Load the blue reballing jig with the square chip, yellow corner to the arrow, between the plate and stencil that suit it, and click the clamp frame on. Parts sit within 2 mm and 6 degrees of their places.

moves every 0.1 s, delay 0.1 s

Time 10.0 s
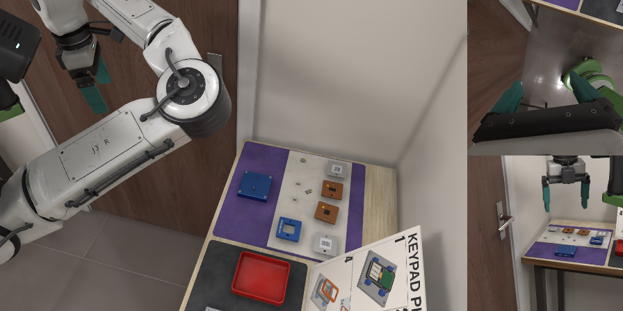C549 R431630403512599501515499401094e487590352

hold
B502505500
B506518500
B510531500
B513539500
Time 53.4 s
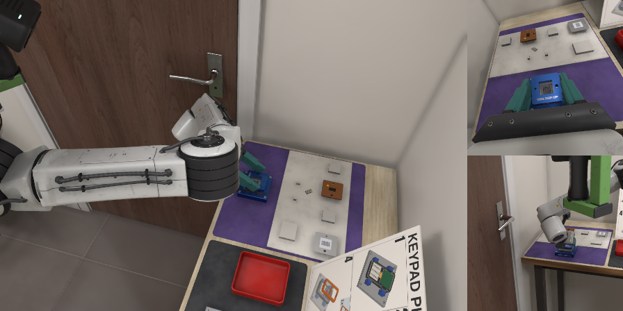C549 R520700400577560479473500404057e491620345

R493497502
R495498501
hold
hold
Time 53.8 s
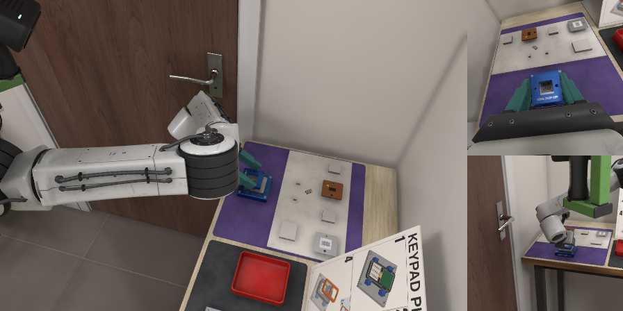C549 R517699401577560479473500404057e491620345

hold
hold
hold
hold
hold
R500500499
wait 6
R501499500
R503500500
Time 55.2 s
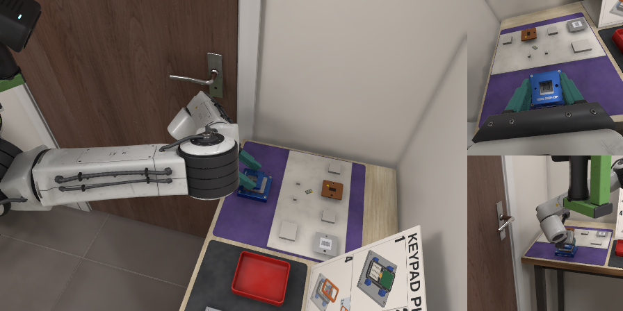C549 R517699401577560479473500404057e491620345

R504500499
R504500499
R504500499
R503502499
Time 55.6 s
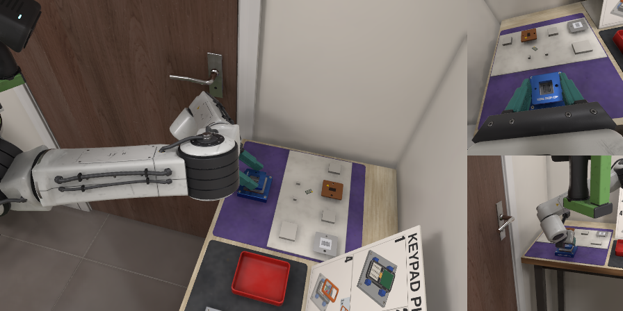C549 R519699400577560478473500404057e491620344

R502503499
R501504500
R500504500
R499504500
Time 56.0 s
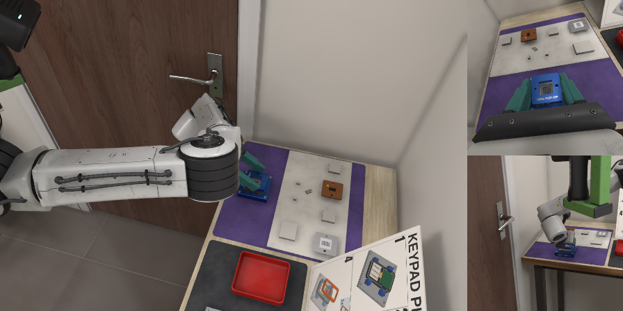C549 R520701400577560479473500404057e491621344

R500504500
R500504500
R500503500
hold
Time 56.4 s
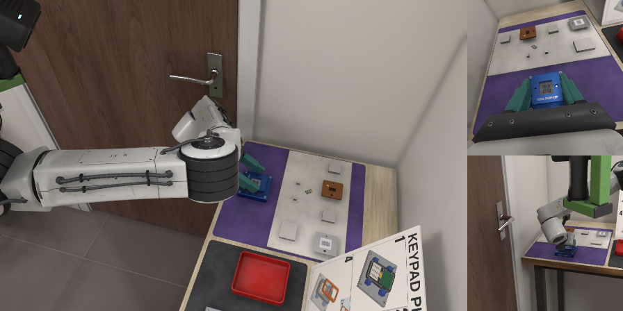C549 R520702400577560478473500404057e491622345

hold
R500500500
R500499500
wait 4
R500500500499500500514
R500500500499500500513
hold
hold
hold
